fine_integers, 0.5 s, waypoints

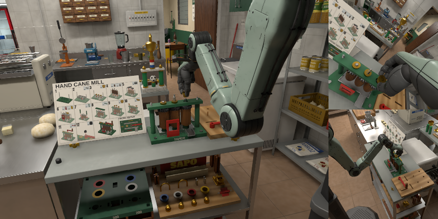R 552 -203 194, 0 0 -100, 87 -48 0, 20, tips 19 35 148, 31 75 150, 8 75 149, -13 52 67. Camera -122 492 515, 71 -59 -39, -66 -75 -5
55234,-20289,19355,-27036,-15938,-22,2049,1932,3529,14817,3076,7457,15003,758,7520,14925,-1333,5219,6729

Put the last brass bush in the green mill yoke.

56286,-21217,18755,-27108,-15967,-14,561,2129,5176,14329,2912,6460,14701,814,6838,14643,-1330,5186,6799
